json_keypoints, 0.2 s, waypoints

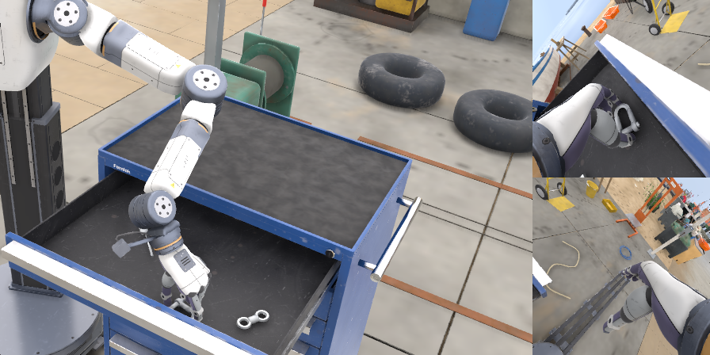R 449 38 1198, 0 0 -100, 100 0 0, 96, tips 15 -12 123, 21 106 124, 4 106 125, -13 107 122, -28 104 102. L 509 587 867, 0 0 -100, -51 -86 0, 42, tips 15 -7 124, 15 -83 125, 6 -45 63, -10 -42 56, -22 -41 51. Base. Camera 1444 745 1835, -84 -2 -55, -10 99 12
{"right": {"points": [449.5, 37.5, 1318.1, 391.5, 37.5, 1198.1, 507.5, 37.5, 1198.1], "thumb": [14.9, -12.0, 123.1], "index": [21.1, 105.6, 124.2], "middle": [3.9, 106.3, 125.3], "ring": [-12.6, 106.7, 121.6], "little": [-28.2, 104.3, 102.2]}, "left": {"points": [509.2, 586.9, 986.8, 493.7, 560.2, 866.7, 525.2, 613.9, 866.8], "thumb": [14.6, -6.7, 124.3], "index": [15.2, -83.2, 125.2], "middle": [6.3, -44.6, 62.9], "ring": [-10.1, -42.3, 56.2], "little": [-21.8, -40.7, 51.3]}, "base": [0.0, 0.0, 0.000]}

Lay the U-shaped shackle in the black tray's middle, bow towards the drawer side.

{"right": {"points": [449.4, 37.5, 1318.0, 391.4, 37.5, 1198.0, 507.4, 37.5, 1198.0]}, "left": {"points": [509.1, 587.9, 986.7, 497.4, 567.6, 866.6, 521.3, 608.3, 866.7], "thumb": [16.1, -29.7, 122.2], "index": [17.1, -60.5, 122.2], "middle": [6.2, -44.1, 63.6], "ring": [-10.7, -42.8, 55.6], "little": [-21.2, -40.3, 51.6]}, "base": [0.1, -0.1, 0.000]}
